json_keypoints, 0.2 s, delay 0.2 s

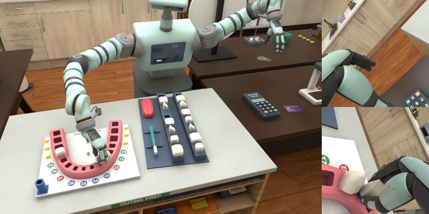R 700 -414 73, 8 -11 -99, 87 49 2, 18, tips 14 24 104, 18 54 105, 4 54 105. L 417 414 293, 0 0 -100, -100 0 0, 81, tips 13 10 103, 18 -89 104, 3 -90 105. Base. Camera 1347 -363 733, -79 21 -58, 26 97 0
{"right": {"points": [690.4, -401.1, 191.4, 683.7, -423.3, 72.2, 716.9, -404.8, 72.9], "thumb": [13.6, 23.5, 103.9], "index": [18.2, 54.4, 104.6], "middle": [4.3, 53.8, 104.8]}, "left": {"points": [417.3, 413.6, 413.0, 366.7, 413.7, 293.1, 467.3, 413.7, 292.9], "thumb": [12.7, 10.3, 103.3], "index": [17.8, -89.0, 104.3], "middle": [3.5, -89.5, 105.2]}, "base": [0.0, 0.0, 0.000]}

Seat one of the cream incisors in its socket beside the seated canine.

{"right": {"points": [690.2, -400.5, 177.3, 689.6, -419.2, 58.1, 710.1, -407.8, 58.6], "thumb": [14.9, 38.6, 99.1], "index": [17.6, 46.3, 102.2], "middle": [4.4, 47.2, 102.2]}, "left": {"points": [417.2, 414.0, 412.8, 366.7, 413.9, 292.9, 467.3, 413.9, 292.7]}}
